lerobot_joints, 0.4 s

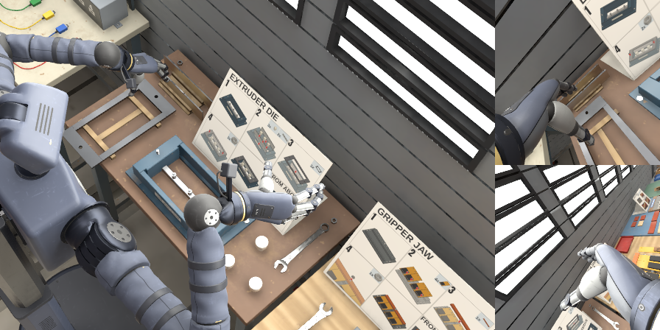R joints 41 89 17 128 68 -91 120, 429 -392 1480, 86 32 -39, 36 -93 3, 96, tips 15 -12 123, 21 106 124, 4 106 125, -13 107 122, -28 104 102. L joints 44 62 -53 118 45 -67 44, 515 276 1008, 0 0 -100, -99 15 0, 96, tips 15 12 123, 21 -106 124, 4 -106 125, -13 -107 122, -28 -104 102. Torso joints 801. Base. Camera -118 -780 2677, 36 34 -87, 76 -65 6
{"right_j1.pos": 41.4, "right_j2.pos": 89.5, "right_j3.pos": 16.5, "right_j4.pos": 128.1, "right_j5.pos": 67.6, "right_j6.pos": -90.5, "right_j7.pos": 120.4, "right_grip.pos": 100, "right_thumb_x.pos": 15.0, "right_thumb_y.pos": -12.1, "right_thumb_z.pos": 123.0, "right_index_x.pos": 21.1, "right_index_y.pos": 105.7, "right_index_z.pos": 124.2, "right_middle_x.pos": 4.0, "right_middle_y.pos": 106.4, "right_middle_z.pos": 125.3, "right_ring_x.pos": -12.5, "right_ring_y.pos": 106.7, "right_ring_z.pos": 121.6, "right_little_x.pos": -28.1, "right_little_y.pos": 104.4, "right_little_z.pos": 102.2, "left_j1.pos": 43.6, "left_j2.pos": 62.3, "left_j3.pos": -52.7, "left_j4.pos": 118.3, "left_j5.pos": 44.7, "left_j6.pos": -66.9, "left_j7.pos": 43.6, "left_grip.pos": 100, "left_thumb_x.pos": 15.1, "left_thumb_y.pos": 12.0, "left_thumb_z.pos": 123.1, "left_index_x.pos": 21.1, "left_index_y.pos": -105.7, "left_index_z.pos": 124.2, "left_middle_x.pos": 4.0, "left_middle_y.pos": -106.3, "left_middle_z.pos": 125.3, "left_ring_x.pos": -12.5, "left_ring_y.pos": -106.9, "left_ring_z.pos": 121.6, "left_little_x.pos": -28.2, "left_little_y.pos": -104.4, "left_little_z.pos": 102.2, "t1.pos": 800.5, "forward.pos": 0.0, "left.pos": 0.0, "turn_left.pos": 0.0}

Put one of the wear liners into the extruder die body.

{"right_j1.pos": 41.3, "right_j2.pos": 89.4, "right_j3.pos": 16.5, "right_j4.pos": 128.0, "right_j5.pos": 67.5, "right_j6.pos": -90.6, "right_j7.pos": 120.5, "right_grip.pos": 100, "right_thumb_x.pos": 14.9, "right_thumb_y.pos": -12.0, "right_thumb_z.pos": 123.1, "right_index_x.pos": 21.1, "right_index_y.pos": 105.6, "right_index_z.pos": 124.3, "right_middle_x.pos": 3.9, "right_middle_y.pos": 106.3, "right_middle_z.pos": 125.3, "right_ring_x.pos": -12.6, "right_ring_y.pos": 106.7, "right_ring_z.pos": 121.6, "right_little_x.pos": -28.2, "right_little_y.pos": 104.3, "right_little_z.pos": 102.2, "left_j1.pos": 44.7, "left_j2.pos": 56.0, "left_j3.pos": -54.0, "left_j4.pos": 107.4, "left_j5.pos": 43.7, "left_j6.pos": -63.6, "left_j7.pos": 38.5, "left_grip.pos": 77, "left_thumb_x.pos": 15.2, "left_thumb_y.pos": -4.1, "left_thumb_z.pos": 124.4, "left_index_x.pos": 21.0, "left_index_y.pos": -88.8, "left_index_z.pos": 125.7, "left_middle_x.pos": 4.0, "left_middle_y.pos": -90.1, "left_middle_z.pos": 125.3, "left_ring_x.pos": -12.5, "left_ring_y.pos": -90.5, "left_ring_z.pos": 121.7, "left_little_x.pos": -27.7, "left_little_y.pos": -94.4, "left_little_z.pos": 107.5, "t1.pos": 800.5, "forward.pos": 0.2, "left.pos": 0.0, "turn_left.pos": 0.0}
